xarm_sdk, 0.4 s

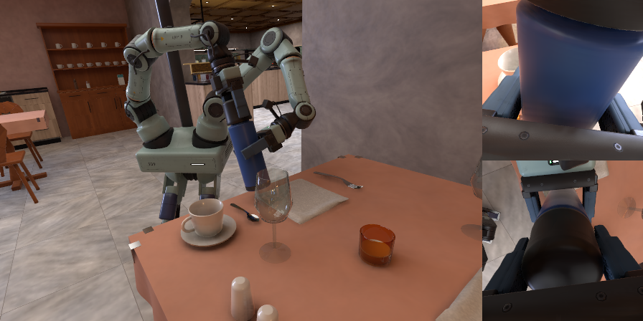R 257 326 1016, 15 24 -96, 79 55 27, 73. L 283 339 909, 54 -77 -35, -84 -47 -26, 77. Camera 1003 494 1156, -92 -21 -34, -19 98 -7
right.set_servo_cartesian([257.3, 326.4, 1015.8, 164.5, -6.2, 126.4])
right.set_gripper_position(658)
left.set_servo_cartesian([282.9, 338.5, 908.7, -143.6, -64.1, -94.5])
left.set_gripper_position(693)

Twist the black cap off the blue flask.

right.set_servo_cartesian([257.8, 325.9, 1016.3, 165.9, 9.1, 180.4])
right.set_gripper_position(570)
left.set_servo_cartesian([283.0, 338.8, 909.9, -143.4, -64.0, -94.8])
left.set_gripper_position(601)
